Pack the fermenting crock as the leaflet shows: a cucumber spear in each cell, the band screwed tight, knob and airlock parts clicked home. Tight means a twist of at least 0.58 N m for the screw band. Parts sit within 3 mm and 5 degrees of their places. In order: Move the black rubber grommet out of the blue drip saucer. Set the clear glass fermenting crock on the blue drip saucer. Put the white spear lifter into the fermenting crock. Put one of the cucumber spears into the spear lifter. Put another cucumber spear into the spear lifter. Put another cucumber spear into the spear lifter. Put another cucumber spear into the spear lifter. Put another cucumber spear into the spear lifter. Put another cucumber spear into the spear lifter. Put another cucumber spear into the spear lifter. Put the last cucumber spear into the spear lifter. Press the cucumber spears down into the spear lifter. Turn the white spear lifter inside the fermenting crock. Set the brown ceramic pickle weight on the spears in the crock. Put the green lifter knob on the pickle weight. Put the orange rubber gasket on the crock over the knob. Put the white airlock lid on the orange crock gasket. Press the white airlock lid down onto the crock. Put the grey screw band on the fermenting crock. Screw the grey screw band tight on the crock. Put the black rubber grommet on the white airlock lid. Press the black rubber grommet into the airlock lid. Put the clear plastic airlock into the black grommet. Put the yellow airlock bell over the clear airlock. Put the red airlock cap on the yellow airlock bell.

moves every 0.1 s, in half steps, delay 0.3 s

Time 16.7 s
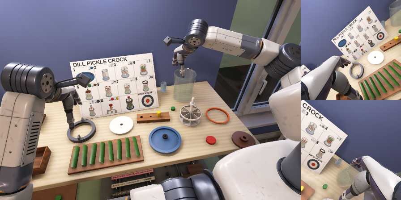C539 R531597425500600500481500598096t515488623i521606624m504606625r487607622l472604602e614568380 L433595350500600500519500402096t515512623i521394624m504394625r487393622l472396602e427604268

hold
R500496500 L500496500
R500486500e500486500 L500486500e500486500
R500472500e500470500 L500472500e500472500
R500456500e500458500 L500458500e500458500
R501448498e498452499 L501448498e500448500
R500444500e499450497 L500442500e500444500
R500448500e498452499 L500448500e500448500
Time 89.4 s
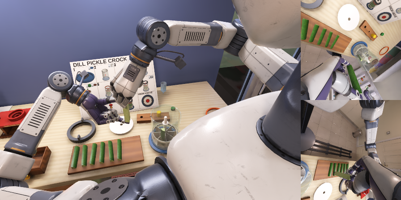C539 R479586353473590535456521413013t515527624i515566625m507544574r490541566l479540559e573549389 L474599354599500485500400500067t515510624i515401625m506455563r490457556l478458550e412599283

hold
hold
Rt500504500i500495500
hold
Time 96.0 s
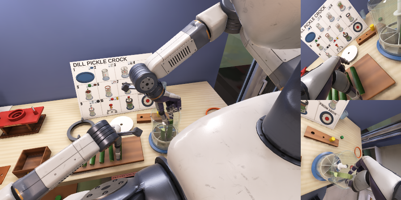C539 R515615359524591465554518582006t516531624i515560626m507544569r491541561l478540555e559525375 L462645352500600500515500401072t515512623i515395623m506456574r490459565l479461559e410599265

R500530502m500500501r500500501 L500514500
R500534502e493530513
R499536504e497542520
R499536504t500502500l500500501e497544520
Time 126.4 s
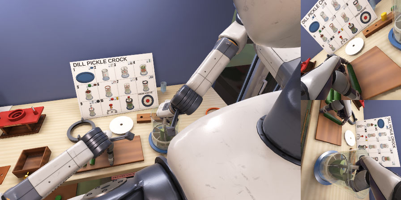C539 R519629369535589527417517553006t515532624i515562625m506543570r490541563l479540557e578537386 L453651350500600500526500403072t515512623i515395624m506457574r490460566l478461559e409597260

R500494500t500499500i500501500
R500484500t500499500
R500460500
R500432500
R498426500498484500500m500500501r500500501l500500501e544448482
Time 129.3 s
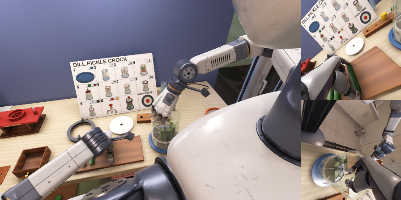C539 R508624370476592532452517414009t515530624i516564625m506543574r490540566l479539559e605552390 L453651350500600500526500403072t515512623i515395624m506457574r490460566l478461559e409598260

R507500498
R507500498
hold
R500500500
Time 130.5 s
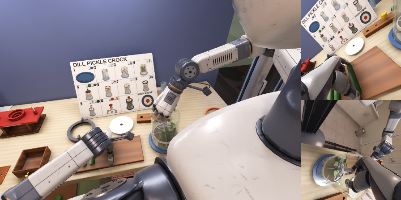C539 R509622370477592532452517414009t515530624i515564626m506543574r490540566l479539559e607551390 L453651350500600500526500403072t515512623i515395624m506457574r490460566l478461559e409597260

Lt500496501i499510501
Lt500495501i500509501
Lt500494502i500503501
Lt500488503i500505502m500500499r500500499
Lt500485503i500511503m500500497r500500497l501500498
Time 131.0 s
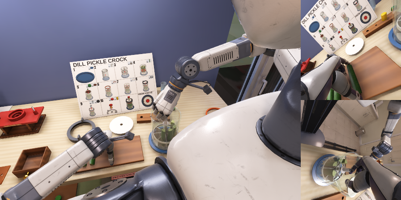C539 R509621370476592532452517414009t515530624i515564626m506543574r490540566l479539559e607550389 L453651350500600500526500403069t515511623i515398625m506457574r490460566l478461559e409598260

Lt500485503i500515503
R500492500 L500492500m500500497r500500497l501499497
R500478500 L500480500m500500497r500500497
R497452497e503472495 L503462503492494492500m500500497l500500498
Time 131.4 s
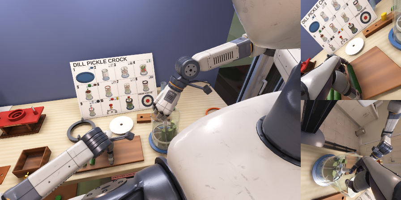C539 R509621370476592532452517414009t515530624i515564626m506543574r490540566l479539559e607550389 L453651350500600500526500403066t515509624i515398625m506457573r490460565l478461559e409597260

R488424491e496458493 L509448506481484479500m500500497r500500497l500500498
R466406477501498502500e477450492 L514438510468474463500
R442404461503498505500e450446492 L518434511458468455500m500500497r500500497l500499498
R426406449502498507500e433442490 L522432512453464449500
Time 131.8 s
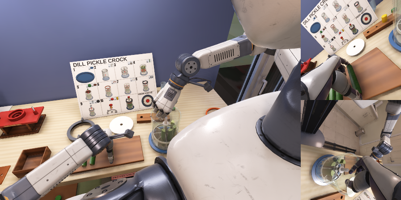C539 R509617370477592532452517414009t515530624i515564626m506543574r490540566l479539559e607548389 L454647350502600498527498404066t515509624i515399625m506457569r490460561l479460556e409596260

R419404443504496507500 L522432512451462447500m500500497r500499498l500499498
R421410444504496507500 L524432510451462447500
R430422450502498507500 L525434508451462447500
R444444459501498504500e445464480 L525436506451462447500i501514503m500499499r499499499l500499498
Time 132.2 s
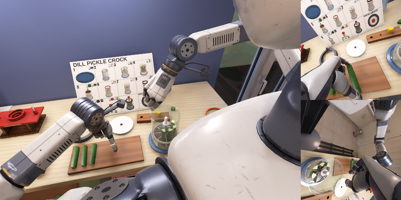C539 R499598363474591533453517414009t515530624i515564626m506543574r490540566l479539559e599538387 L458634351532592477541465416066t515509624i515399625m506457566r491460558l479459553e409595272

R460470472501498504500 L525438506451462447500
R476488482 L525436506451462447500e506500524
R489496493 L528436505451462447500m500499499r500499499
L526442502455464450500
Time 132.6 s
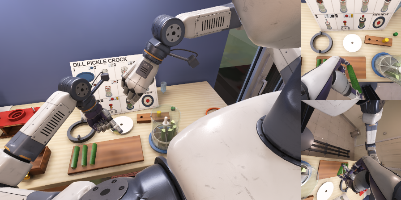C539 R485582353470589534454517413009t515530624i515564626m506543574r490540566l479539559e585529384 L465620352569563465539426445066t515509624i515399625m506456564r490459557l478458552e410595282

L524450502458468455500
L518460500468474463500
L513472499478482474500
L508486500487490486500
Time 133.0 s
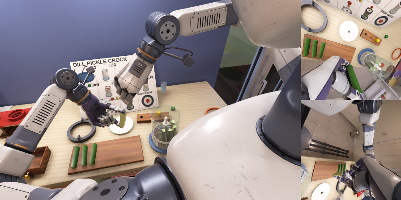C539 R482581351468588534454517413009t515530624i515564626m506543574r490540566l479539559e582527383 L471606354593523472518404481067t515509624i516399625m506455563r490458556l478458550e412596285

L504494501495496495500
hold
hold
hold
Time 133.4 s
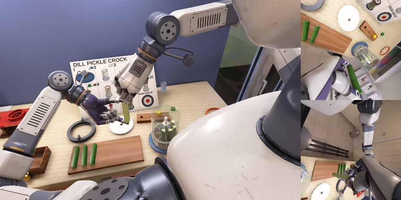C539 R482581351468588534454517413009t515530624i515564626m506543574r490540566l479539559e582527383 L474599354599501484501400500067t515509624i516399625m506455562r490458556l478458550e412598284

R498506501t500497500i500502500
R495510503
R491518504502500500500
R488520505
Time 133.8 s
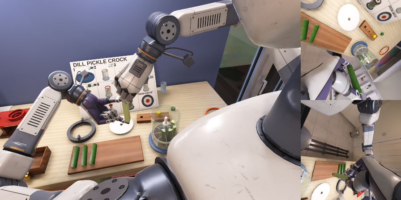C539 R482581351468588534454517413009t515530624i515564626m506543574r490540566l479539559e582527383 L474599354599500484500400500067t515509624i516399625m506455562r490458556l478458550e412598284

R488522507
R489518510
R490514508 Lt501486503i499514503r500499500
R492510506
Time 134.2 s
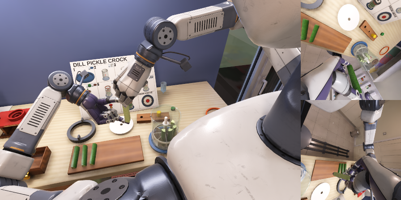C539 R480584352468588535454518413013t515527624i515566626m506544574r490540566l479539559e581528383 L474599354599500484500400500067t515509624i516399625m506455562r490458556l478458550e412598284

hold
hold
R500500500
hold
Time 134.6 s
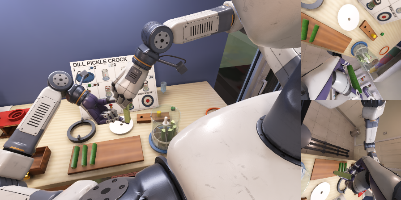C539 R478587353468588535454518413013t515527624i515566626m506544574r490540566l479539559e579530384 L474599354599500484500400500067t515509624i514398625m506455562r490457556l478458550e412598284

hold
Rt500506500i500495500
hold
Ri501494500
Rt500501499i500498499
Rt500503499i501495499m500500498r500501498l500500499
Rt500504499m500500497r500500497l500500498
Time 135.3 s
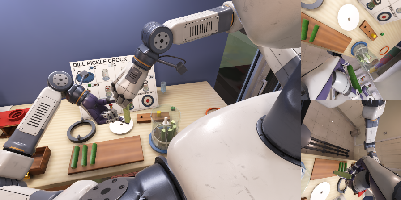C539 R478587353468588535454518413007t515531625i515562626m506544574r490540566l479539559e579530384 L474599354599500484500400500067t516509624i514398625m506455562r490457556l478458550e412598284

Rt500505499m500500497l500500497 Lt499486503i501515503
Ri500495499m500500497r500500497
Rm500500497l500501498
Rr500501498
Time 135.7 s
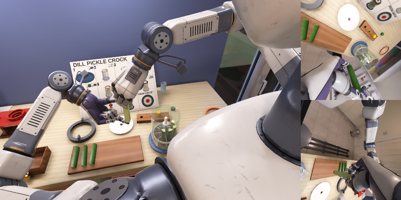C539 R478587353468588535454518413006t515531624i516561626m506544573r490540564l479539559e579530384 L474599354599500484500400500067t516509624i514399625m506455562r490457556l478458550e412598284

hold
Lt499489502i500510502
L498500500t500496501i500503501
Lt500501500i500499500
L496498499t500503499i500498499
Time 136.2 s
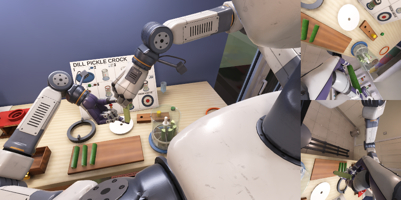C539 R478587353468588535454518413006t515532624i515561626m506544569r490541561l478540556e579530384 L474599354599500484500400500068t516509624i515399625m506455562r490457556l478458550e412598284

L494498501t500503499i500498499
L487498503
R502502500 L476500504502502500500i500497499
R511500498 L453504507505506505500
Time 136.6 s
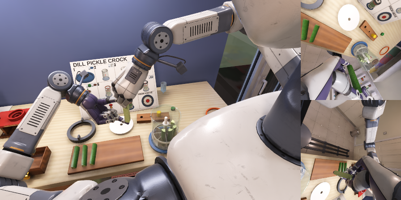C539 R478587353468588535454518413006t515532624i515561626m506544569r490541561l478540556e579531384 L474599354599500484500400500070t516511623i515397625m506455562r490457556l478458550e412598283

R525498500500504500500 L430514508513510514500i500496499
R544486513500522500500e548466489 L431530506527522525500m500501505r500500503l500501501e489472502
R561474527500542500500e570442476 L445542499540532539500t499500500m500501506r500500504l501502505e486466497
R579466540500560500500 L459548492546540546500m500500506r500502504l501503505e488472491
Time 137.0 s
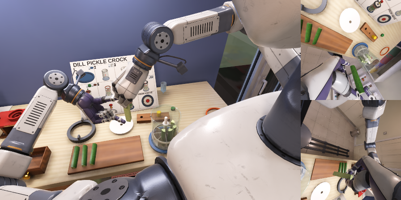C539 R479587353468588535454518413006t515532624i515561626m506544569r490541561l478540556e580531384 L469599355598501482501400498072t516513623i515397625m506455562r490457556l478458550e411597284

R591472547502572499500 L466550489550540549500m500500506r500503506l501502506e490484481
R594490552502576499500 L470552488548540547500t500499500m500500505l500500503e491490471
R592512553500576498500 L468554488550540547500m500501504r500501505l500500503
R584538552500572500500 L466554486550540547500m500501503r500500502
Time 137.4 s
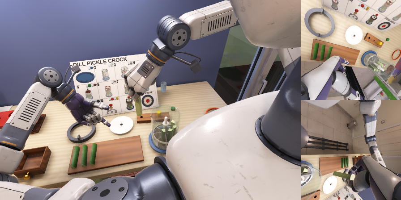C539 R490583358478588542434518427006t515532624i515561626m506544569r490541561l478540556e592521380 L456608355590529468521406473073t515513623i515394624m506456568r490457560l479460554e409591283

R573562545502562500500 L468554486550540547500r500500502
R547592528502540499500 L471554485548540547500m500500501l500500501e494502433
R519612513 L471556485548540547500
R500612502 L469556484548538547500
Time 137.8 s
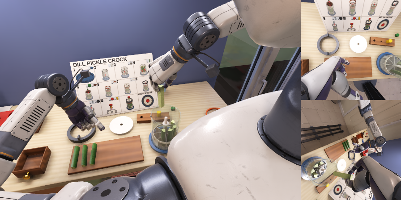C539 R509585369501588548407518468006t515532624i515561626m506544569r490541561l478540556e607511371 L449619352564567462535431437072t515512623i515394624m506457573r490460565l479461558e407590276

R496598499 L467558482548538547500
R499572498 L474552481545536542500
R503546497e485530521 L480546483538532536500
R502520499e494514509 L488538489525520523500
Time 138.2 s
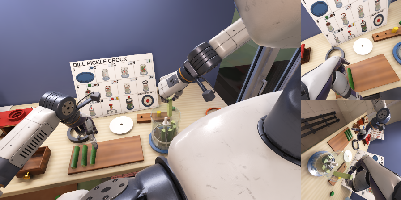C539 R516604373510587547403519486006t515532624i515561626m506544569r490541561l478540556e603515376 L442631349529593476530468410072t515512623i515394624m506457574r490460566l478461559e406589261

Re498504501 L493532494514510512500
L496520499
Rt502504499m500500499l501500499
hold
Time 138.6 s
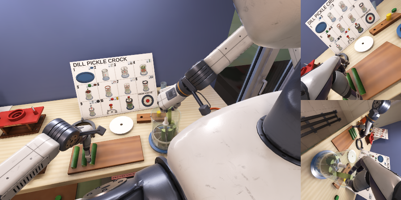C539 R516614372510587548403519485006t515532624i515561626m506544569r490541561l478540556e599522381 L436641347501600498514498401072t515512623i515394624m506457574r490460566l478461559e406584248

R500500498
hold
hold
hold
